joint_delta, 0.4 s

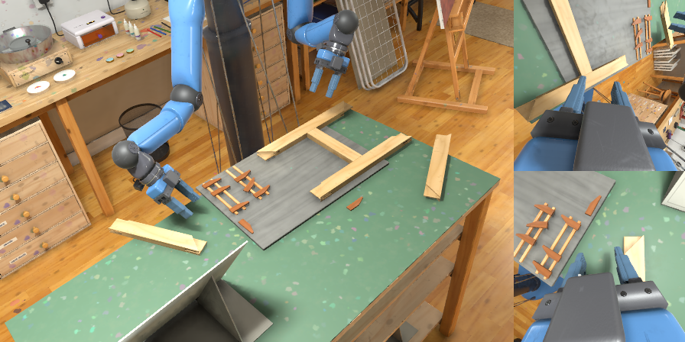R joints 58 15 86 40 -105 -90, 424 -503 81, 47 42 -77, 67 -74 1, 55. L joints -8 -15 136 36 -103 0, 343 49 166, 14 -60 -79, -42 -75 50, 49. Torso joints 722. Base. Camera 1387 -829 1028, -66 38 -65, 58 81 -11

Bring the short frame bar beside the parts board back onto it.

R598600324513552451500 B500500500
